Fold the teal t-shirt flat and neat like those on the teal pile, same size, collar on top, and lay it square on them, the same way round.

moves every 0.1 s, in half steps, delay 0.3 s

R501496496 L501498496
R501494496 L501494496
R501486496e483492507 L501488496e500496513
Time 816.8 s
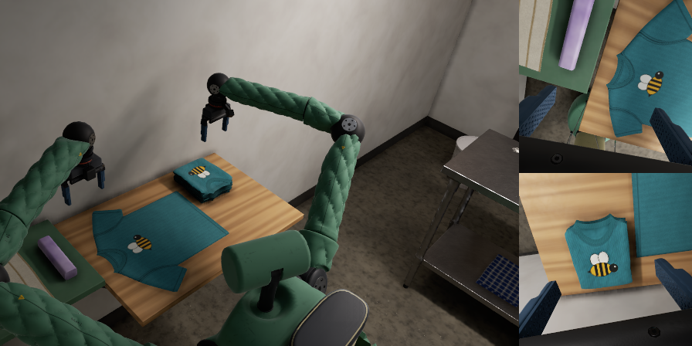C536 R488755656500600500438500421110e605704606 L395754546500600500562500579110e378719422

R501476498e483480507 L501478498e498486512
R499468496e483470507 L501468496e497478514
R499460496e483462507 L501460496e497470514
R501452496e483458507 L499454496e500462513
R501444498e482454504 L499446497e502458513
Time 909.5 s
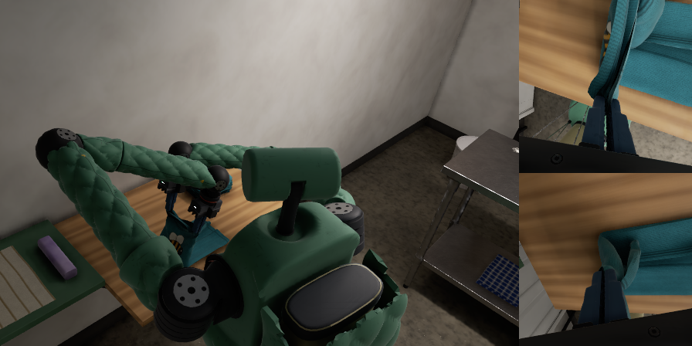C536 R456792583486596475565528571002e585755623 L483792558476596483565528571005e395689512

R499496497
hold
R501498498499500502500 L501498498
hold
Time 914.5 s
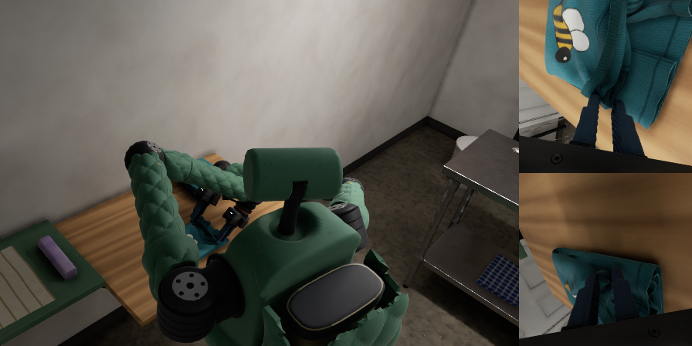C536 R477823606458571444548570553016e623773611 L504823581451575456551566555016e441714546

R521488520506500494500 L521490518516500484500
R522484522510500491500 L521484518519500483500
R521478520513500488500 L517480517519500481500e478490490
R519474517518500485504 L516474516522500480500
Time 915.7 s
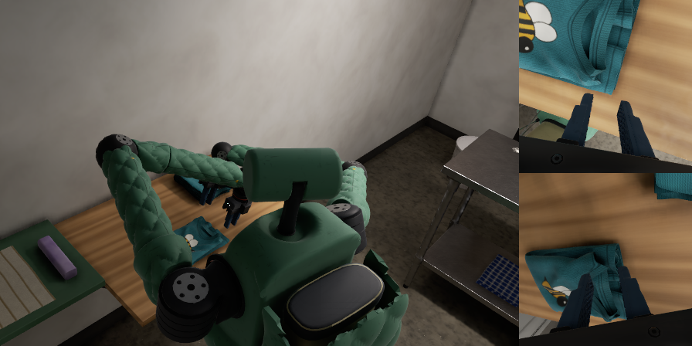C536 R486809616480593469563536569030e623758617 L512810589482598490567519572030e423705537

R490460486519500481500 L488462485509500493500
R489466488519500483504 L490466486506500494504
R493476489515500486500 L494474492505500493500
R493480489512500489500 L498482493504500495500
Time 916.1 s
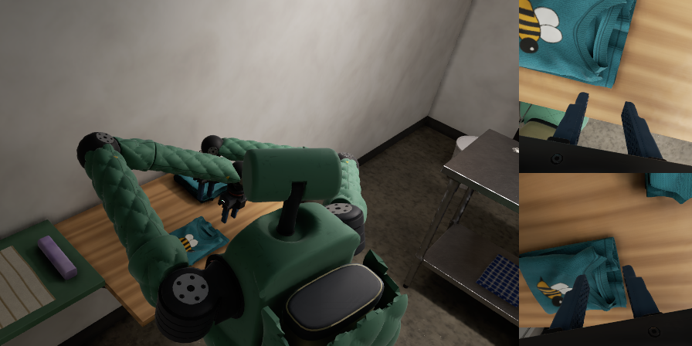C536 R485800615496599485567514573040e614752621 L510800587491600501568505573040e413701530

R496488492506500494500 L498490495
hold
hold
hold
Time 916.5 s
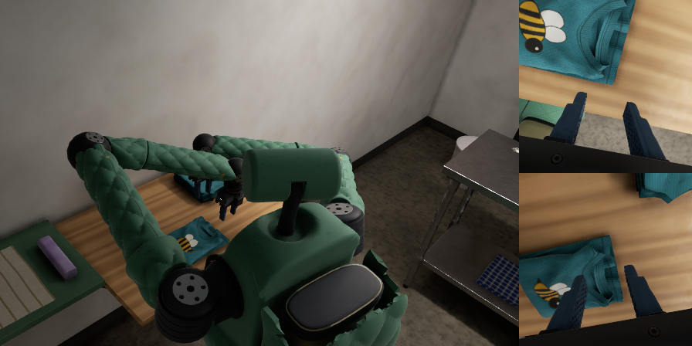C536 R483796613504600495567501574044e607749623 L509796586495600505568500573044e408698526

R499500496 L499502497500496500500
R498506493500500500504 L497506497499492502504
R498514489497500501500 L492514497497488501500
R496520486497500503507 L492520497497482501508
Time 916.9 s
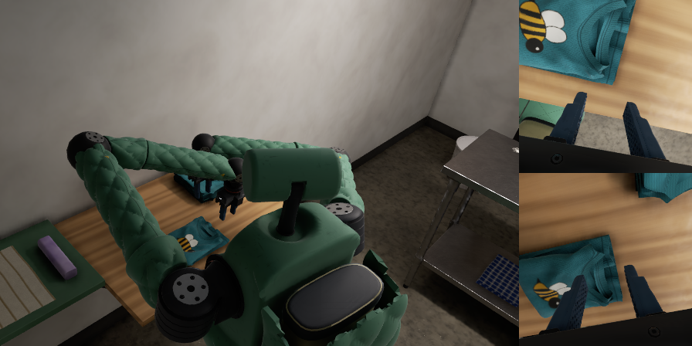C536 R483796613505600495567500574044e606749623 L509796586495600504568500574044e408698526

R496524486497500503500 L490526499497478503500
R496528486497500503503 L490528499497478503500
R497530484497500503500 L490530499497478503500
R496530486497500503500 L491530497497480503505
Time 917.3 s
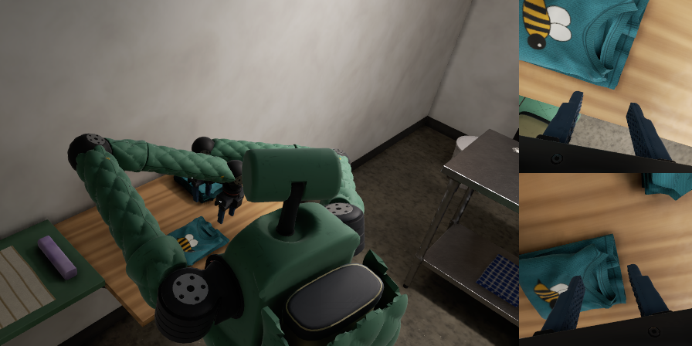C536 R483799611504600494567502574051e606750623 L507799586494600502561502579052e408700526

R496532486497500503500 L492532497497482501500
R498532489497500503503e498516495 L494532498497484501500
R498532489e495514496 L494532498497486501500
R499530491 L497532497499490502500
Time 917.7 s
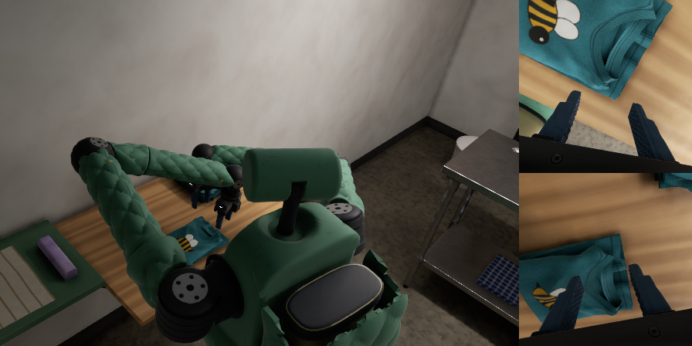C536 R482806609502600491567505574054e607754622 L506806586491600498548506588057e409704528

R498534493 L497534497
R499532496 L499530497500498500500
R499530496 L499530497
R501532498 L501532496
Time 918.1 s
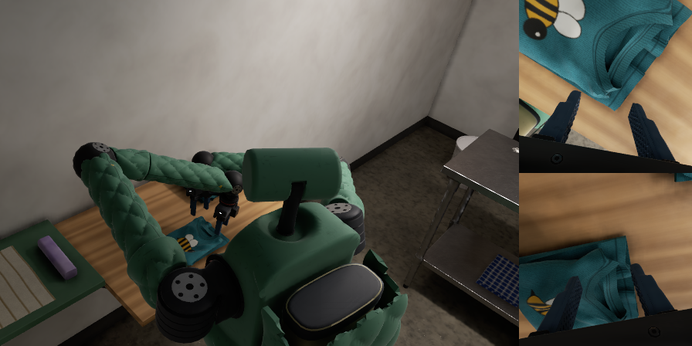C536 R482814607500599490567507574057e607757621 L504814586490599496538508592057e410709529

R501532498 L501532496
R499532497 L499530497e510526508
R499528497 L499528497e510522508
R501522498 L499524497
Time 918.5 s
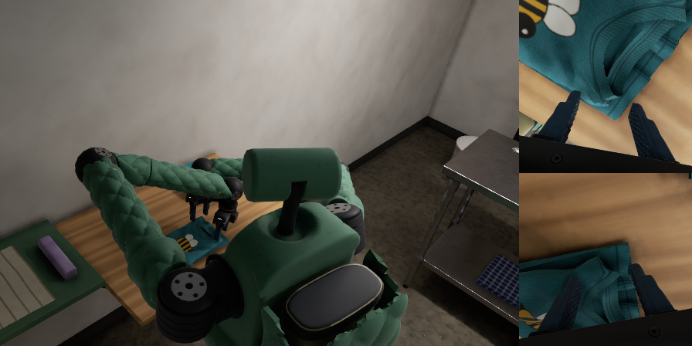C536 R482821607500599490567507574057e607760620 L504822586491599495538508592057e411713530

R501518496500500500500 L499518496
R499508497 L499508497
R499504497
hold
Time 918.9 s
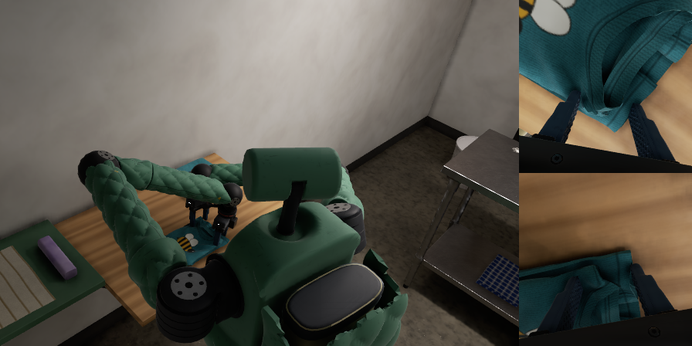C536 R482828607500599490567507574057e607762619 L504828586491599495538508592057e412717531

hold
L501498498
hold
R501498498499500502500
R501502496497500503500 L499502497497500501500
R499504496496500505500 L499504496495500502500
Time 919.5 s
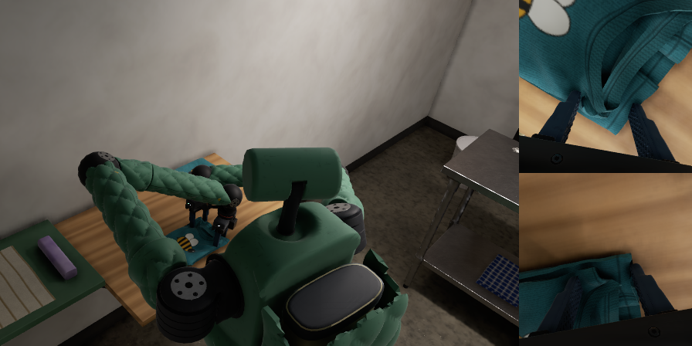C536 R482829607500599490567508574057e607763619 L504829586491599496538508592057e412718531

R499502497496500505500 L501502498492500504500
R501502498497500503500 L499504497492500504500
R499504497497500501500
hold
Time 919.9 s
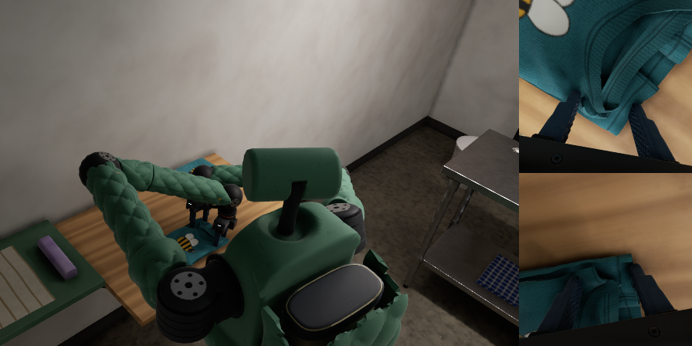C536 R482829607499599488567510574057e608763618 L504829586490599494538509592057e413718531

L499504497
R499504496497500501494 L499504496498500499494
R498504495 L498504493
R496504492500500500492 L497504490499500502490
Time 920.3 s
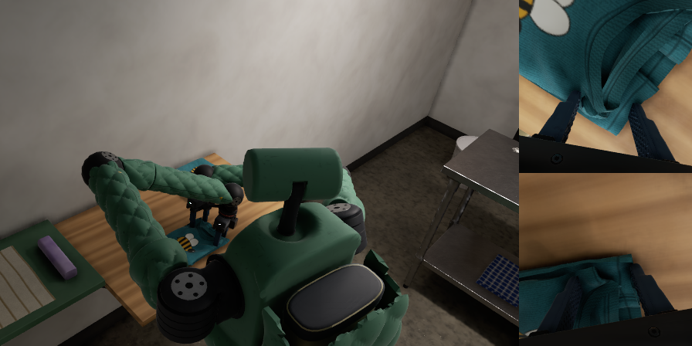C536 R482829607497599486567512573057e609764618 L504829586489599491538513592057e414718532

R494502492 L495502490499500502493
R493502489500500500493 L496502488497500501490
R493502491 L496502488
R494500492500500500494 L498502489500500500494
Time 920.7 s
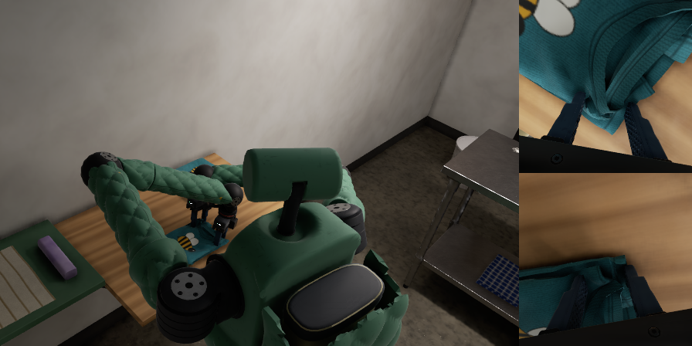C536 R482829607497599486567513573044e609764618 L504829586489599491538512592047e414718532

R494502492 L497502490
R494502492500500500493 L497502490500500500494
R494502492 L497502490
R496502492500500500493 L497502490498500499493
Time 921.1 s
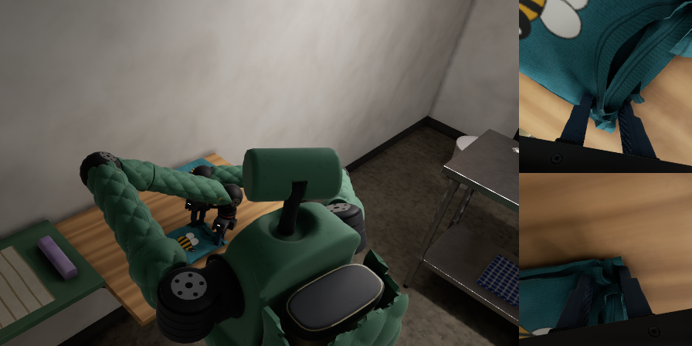C536 R481829606497599486567513573032e608764618 L504829584489599491537513592031e413718531

R496502492 L498502489
R496504492500500500493 L498502489500500500492
R494504492 L495504490
R494504492500500500494 L495504490500500500494
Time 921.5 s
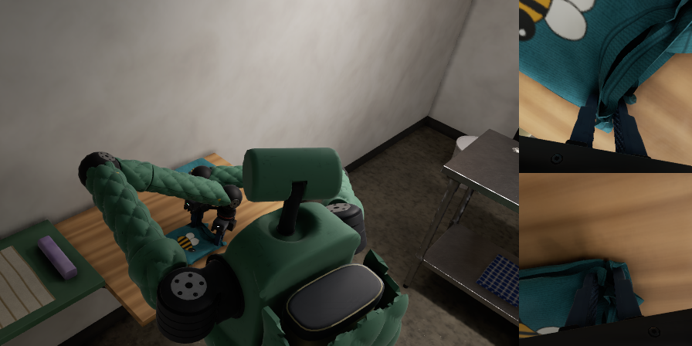C536 R480829605496599486567513573019e607765618 L503829583489599491537512592020e412718531

R494502492 L496502488
R493504491 L498502489498500499495
R493504491 L498504489498500499495
R494502492 L497504490
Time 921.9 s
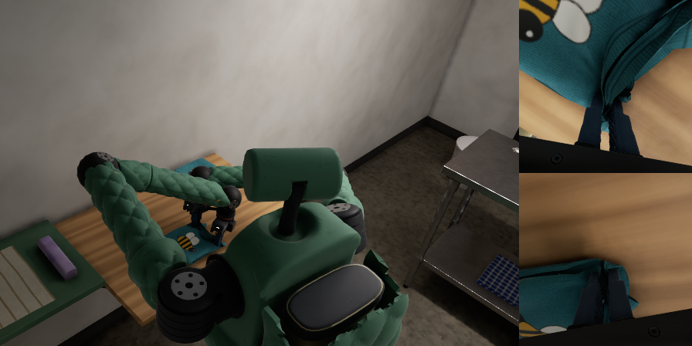C536 R479829604496599485567513573009e606765618 L503829582489599491537512592010e411718530

hold
hold
hold
R498498495502498501500 L498496493
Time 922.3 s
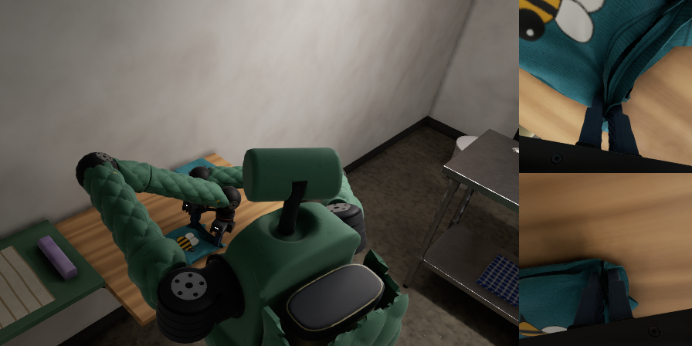C536 R478829603497599485567513573008e605765618 L502829581489599491538513592009e411718530

R496490494 L498490493
R496482494502500501500 L498482493
R496474494 L501474492500502500500
R496468494 L499468491
R494466494 L499468491
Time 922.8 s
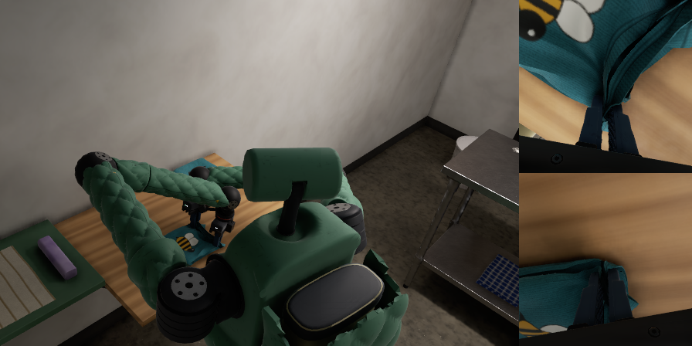C536 R478829602497599486566513574008e605765618 L502828581489599491538513592008e410717529

R494468494 L496468492
R492470493 L494470492
R493470491 L493470489
R491470490 L494470487
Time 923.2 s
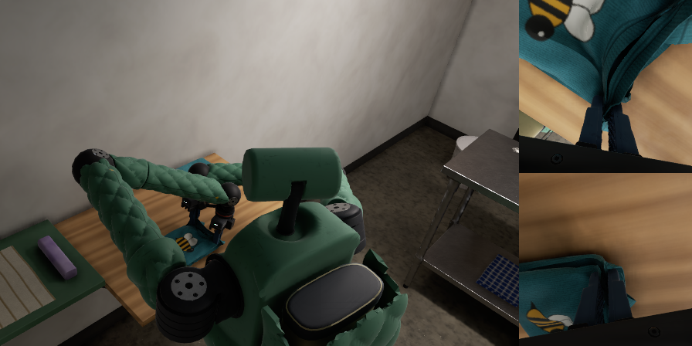C536 R477823602496599486567513573008e604763619 L501823580489599491538513591008e409714528

R491470490 L494470487
R489472488 L494472487
R491478490 L494478487
R494484494 L495486490
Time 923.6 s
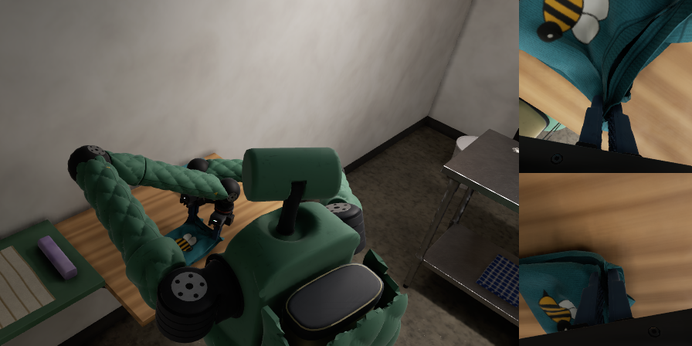C536 R476817600496599486567513573008e603762620 L500817578489599491538513591008e407710526

R497490497 L498492495
hold
hold
hold
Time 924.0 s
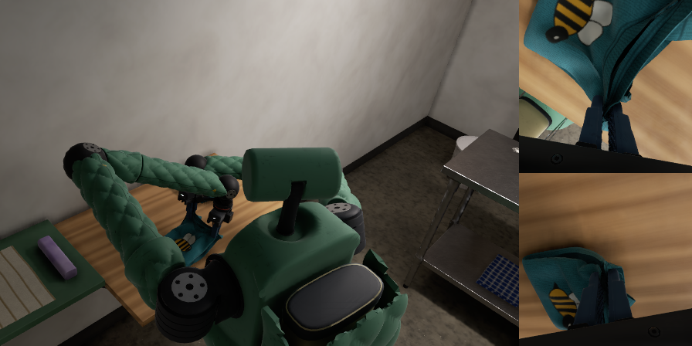C536 R474813599496599486567513573008e601761620 L499813576489599491538513591008e405707525

R499492497 L498492495
R496484494 L496484492497498501500
R493474491 L493474489
R490468486 L491468484
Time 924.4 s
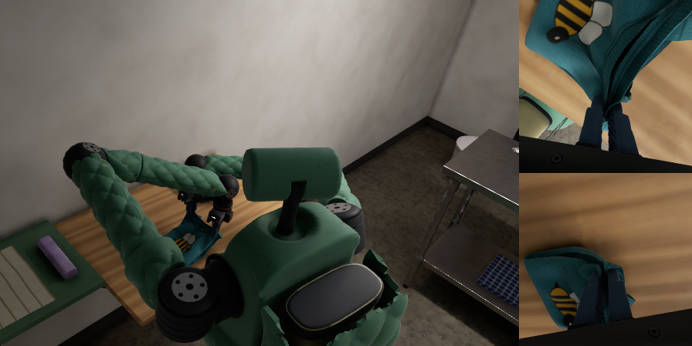C536 R474813599496599486567513573008e601760620 L499813576488599491538513591008e405707525

R487458483 L487458483
R486450480499502502500 L486452480500502500500
R488444481 L485446482498502499500e483472481
R491440484499502502500 L487442483497502501500e487466483
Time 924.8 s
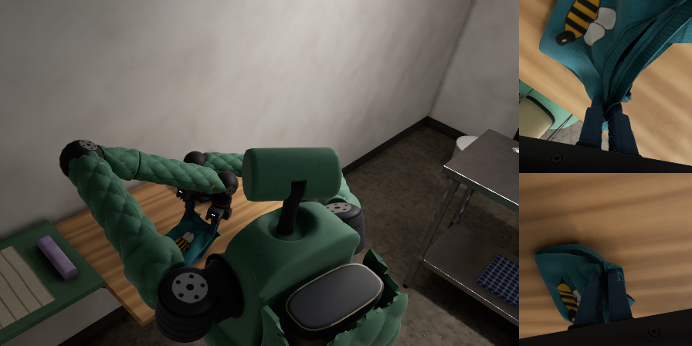C536 R473809598496599486567513573008e599759621 L497809575488599490537514592008e403704523

R491438488497504501500 L489438488497504501500e492470487
R494438494497504501500 L490436492497504501500e492472487
R496436501497506503500 L491436497496506501500
R499436510499510504500 L490438503495510502500
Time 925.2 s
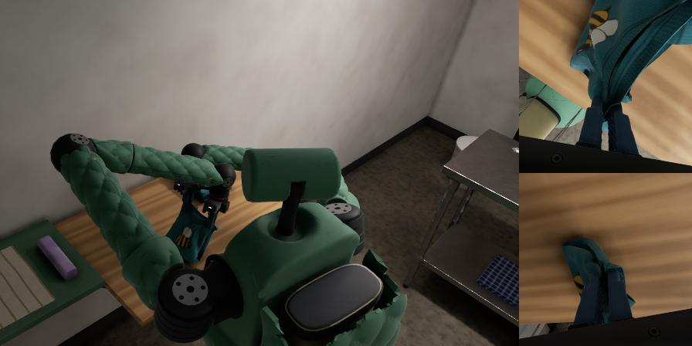C536 R470797594495599485568514572008e596756622 L494797571488599489539515591008e400696519

R502432524497516503500 L488434515495516502500
R502432537496520505500e511472506 L484434522495520502500
R502436547496526505500 L481436531495524502500
R502444554496528505500 L477444536494526504500
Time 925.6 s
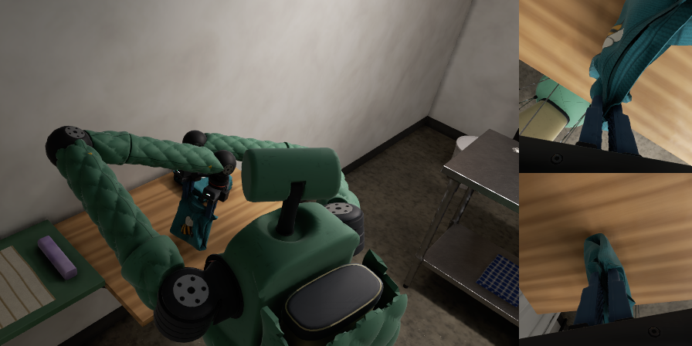C536 R470784595492598484572517568008e596752624 L492784572486598488544517588008e399689516

R504456556498528506500 L478456539494526504500
R504466556498526506500 L479466541496524505500
R504474556499524504500 L478476543497524503500e518498515
R505478559499524504500 L478478545497524503500
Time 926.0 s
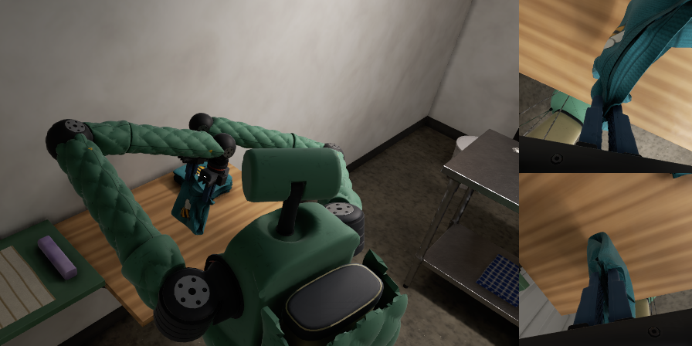C536 R470772606486597483582521553008e600746625 L488772579482597486558522579008e400683515

R505480563499526504500 L478480552497524503500
R505480563499526504500 L481482555497524503500
R507482566501526504500 L480484559499524504500
R506484568501526504500 L479484560499524504500
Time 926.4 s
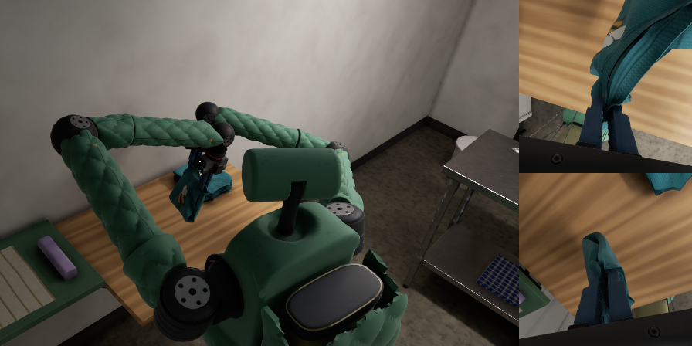C536 R471767619480597484589525537008e604744625 L483767589477597487570525567008e402680516

R507486570501526504500 L478486564499524504500
R507486572501526504500e502494501 L479488565499524504500
R507488570501526504500 L479490565499524504500
R505488570501526504500 L476490568499524504500
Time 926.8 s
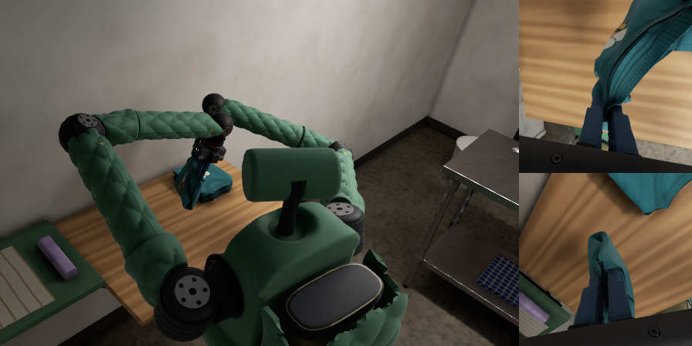C536 R472765631475596487594527522008e607742624 L479765601474596489578528556008e406681520

R505492563501526504500 L477494566499524504500e537516532
R505492565501526504500 L477494566498524506500
R505494563502526505500 L478494564500524506500
R503496563502526505500 L476496564501524504500
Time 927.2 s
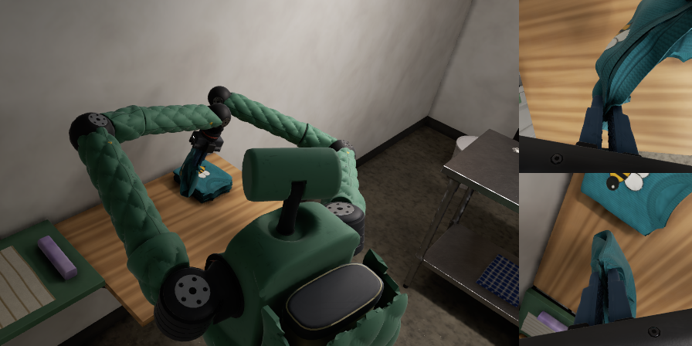C536 R473763649470595492595531502008e609741624 L474763617470595493587531539008e411682524

R503496563502528505500 L474498567501524504500
R504496561502526505500 L474498567500524506500
R506498561502528505500 L476500570500524506500
R504498561502528507500 L476500570500524506500
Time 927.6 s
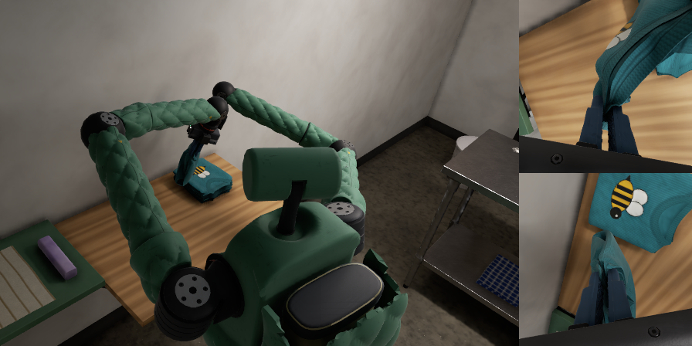C536 R474762663465594499593534484008e610741624 L469763631466594497591534524008e417683529

R501498558504528506500 L474500569502524507500
R501500558504526506500e480502503 L474500567502524507500
R498500554504526506500e477500505 L472502567502522507500
R497500552504524506500 L471502566502522507500
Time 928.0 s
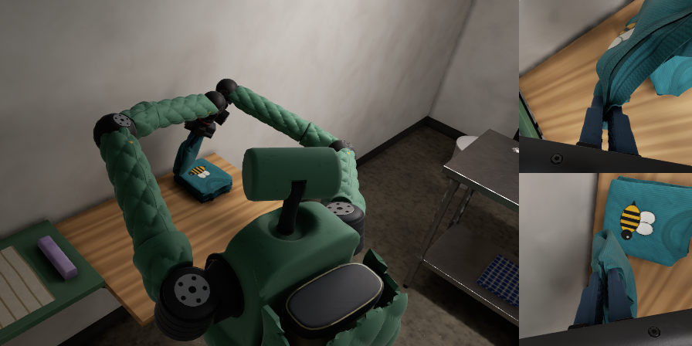C536 R475763676462592507586538467008e610741624 L464763647462592502592538508008e424686534

R492502548503522503500 L470504562502520505500
R489504545503522503500 L471504558502518505500
R488506540503520503500 L471508551502516505500
R488510534503516503500 L474510544501516504500
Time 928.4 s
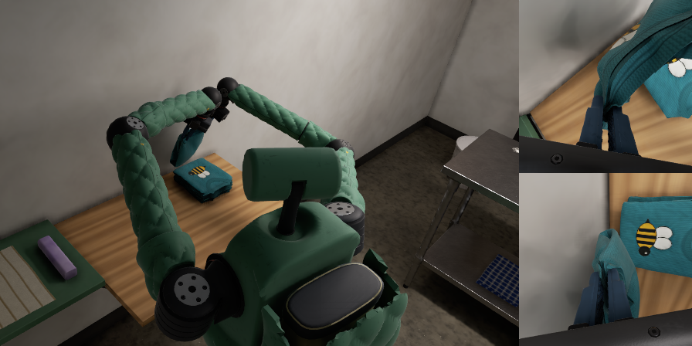C536 R474764688461591516577542453008e608740625 L458764661459591509591542493008e431690539

R488508528503512503500 L475510536501512504500
R490506522504510501500 L480510527501510503500
R493502513504508501500 L485504518
R495500507 L490500509501504503500
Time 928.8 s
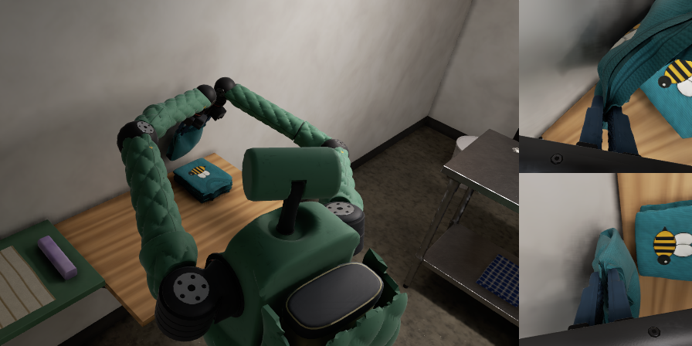C536 R472766696461590521570544444008e603741625 L453766671458590513589544485008e437696543

L497498501
R499496497500502500500
L499498496
R499496497
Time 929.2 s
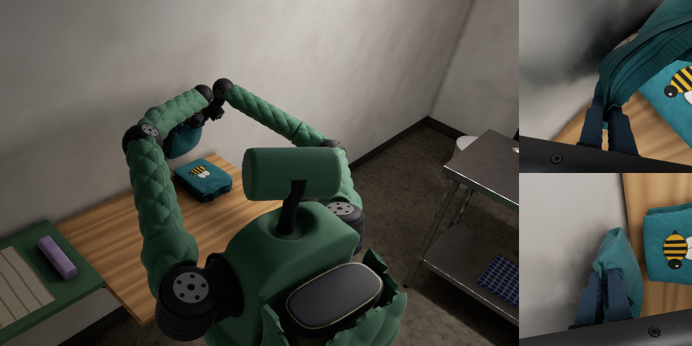C536 R470768700461589525567546441008e601742625 L449768677457589516587545480008e441699544

hold
hold
hold
hold
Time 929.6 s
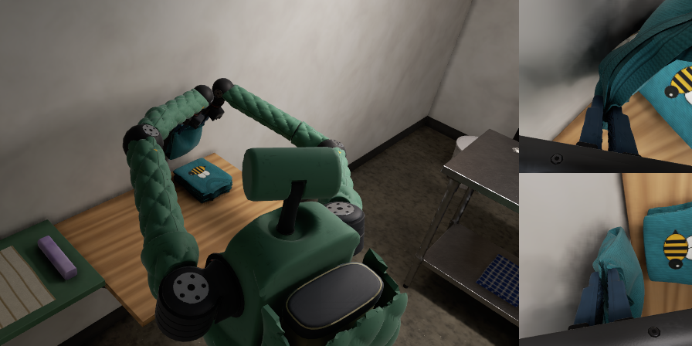C536 R470768700461589525566546441008e601742625 L449769677457589516587546480008e441699544

hold
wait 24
R504498495 L502496494502502501500
R508502494 L505498491
R512508491 L508504488502504501500
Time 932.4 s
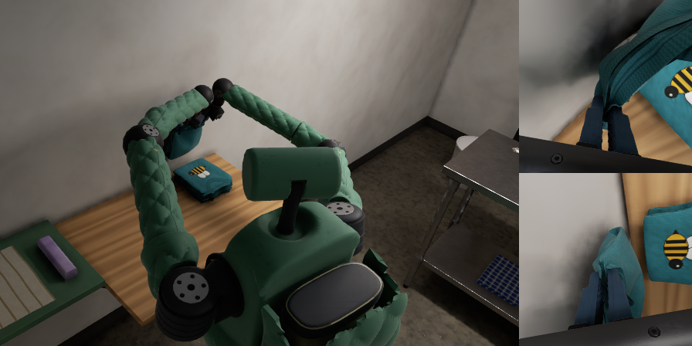C536 R470768700461589525566546441008e601742625 L449769677457589516587546480008e441699545

R515512488 L512512485500504500500
R519518483 L515518482500504500500
R521522482 L520522479500504500500
R522524480 L521526478500504500500
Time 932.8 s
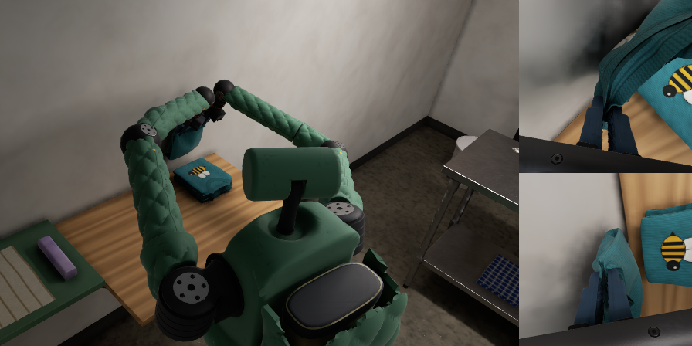C536 R472770700461589525566546441008e602743625 L451770676457589518586546479008e440699544

R521524478 L522526478500504500500
R521526478 L521526478500504500500
R523528476 L521526476500504500500
R521526478 L521526476500504500500
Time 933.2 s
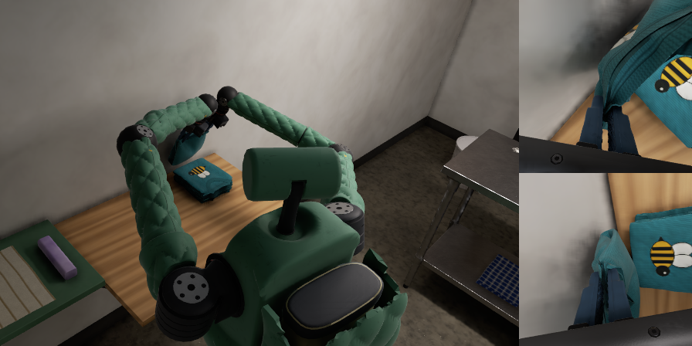C536 R476774697461589525566546441008e608745624 L454775673458589519586546477008e437699543

R522526478e515508495 L519526475500504500500
R521524478e515506495 L519528477498504499500
R521524478e511516493 L519526477
R521526478499500497500e509520493 L521526478500504500500
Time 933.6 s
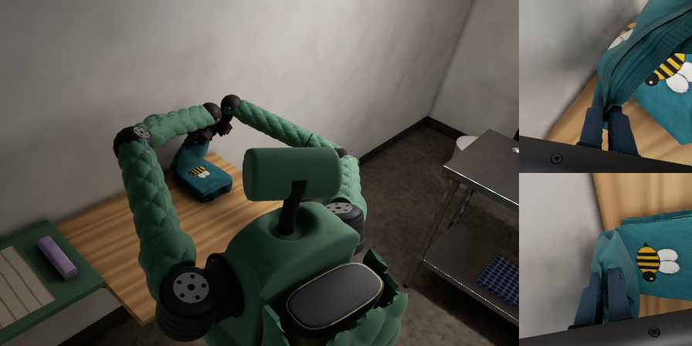C536 R481782692461589525566546441008e614748622 L460782668458589520585546475008e435700542

R521528478e506518494 L521526478500504500500
R520526479e508514494 L521526478499504497500
R522528480 L521528478
R522528478499500497500 L521528478499502497500
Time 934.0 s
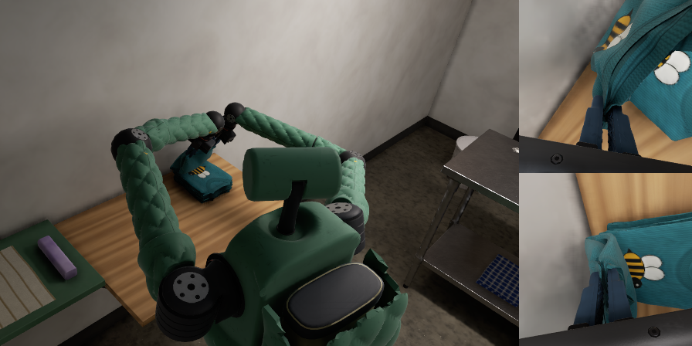C536 R485787689462589525567545441008e620749620 L463787665459589521585545473008e433702542

R521526478 L521528476499502497500
R521526478497500497500 L519528477499504497500
R521528478497500497500 L519528477499504497500
R520526479497500497500 L518526479499504497500
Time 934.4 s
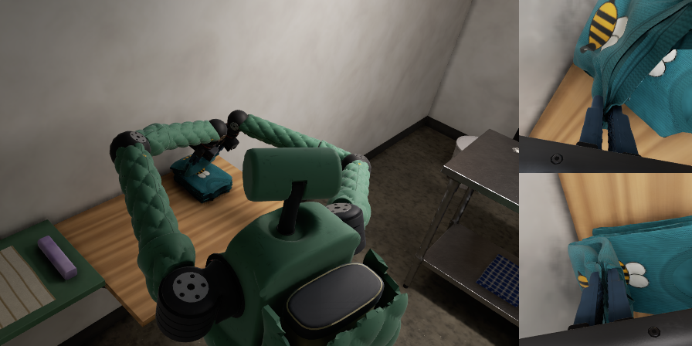C536 R489793685463590524567544440008e625750618 L468794661461590521585544471008e432704541

R517524481 L517524481499502497500
R515522482497500497500 L515522482499502496500
R513518486 L512518485499502497500
R510510491499500497500 L507510487499502497500
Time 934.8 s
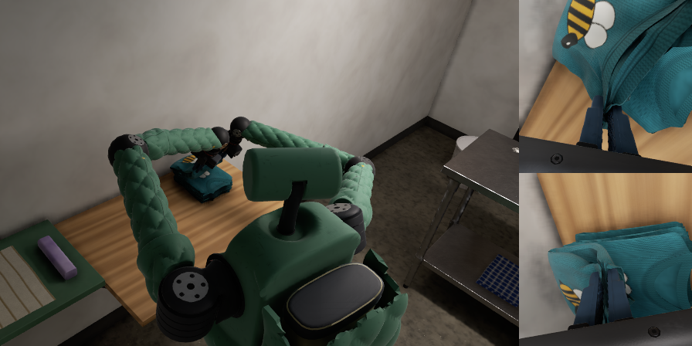C536 R494800681465591522568541440008e629752617 L473801656463591521585542468008e431707541

R507504492 L508506490
hold
hold
hold
